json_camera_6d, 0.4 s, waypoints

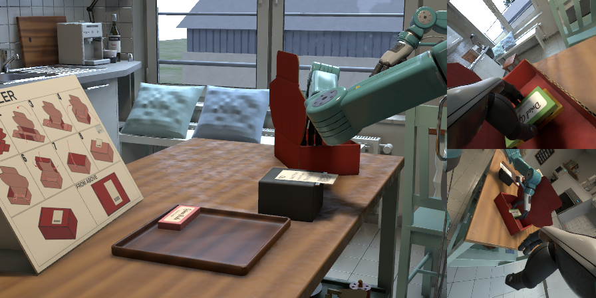R 478 -174 1895, -9 93 35, -87 10 -48, 55, tips 15 12 125, 21 81 126, 4 82 125. L 233 -3 1704, 0 98 21, 19 21 -96, 52, tips 15 -11 124, 21 -78 125, 4 -79 125. Base. Camera 1253, 0 -98 -21
{"right": {"position": [0.478, -0.174, 1.895], "rotation": [0.483, 0.349, -0.803, -0.871, 0.101, -0.480], "gripper": 0.055, "thumb": [0.015, 0.012, 0.125], "index": [0.021, 0.081, 0.126], "middle": [0.004, 0.082, 0.125]}, "left": {"position": [0.233, -0.003, 1.704], "rotation": [0.981, -0.039, 0.188, 0.192, 0.211, -0.959], "gripper": 0.052, "thumb": [0.015, -0.011, 0.124], "index": [0.021, -0.078, 0.125], "middle": [0.004, -0.079, 0.125]}, "base": [0.000, 0.000, 0.000]}

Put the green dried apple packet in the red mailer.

{"right": {"position": [0.478, -0.174, 1.895], "rotation": [0.483, 0.349, -0.803, -0.871, 0.101, -0.480], "gripper": 0.055, "thumb": [0.015, 0.012, 0.125], "index": [0.021, 0.082, 0.126], "middle": [0.004, 0.082, 0.125]}, "left": {"position": [0.233, 0.009, 1.706], "rotation": [0.982, -0.038, 0.188, 0.191, 0.212, -0.958], "gripper": 0.037, "thumb": [0.016, -0.026, 0.122], "index": [0.021, -0.068, 0.124], "middle": [0.004, -0.073, 0.124]}, "base": [0.000, 0.000, 0.000]}
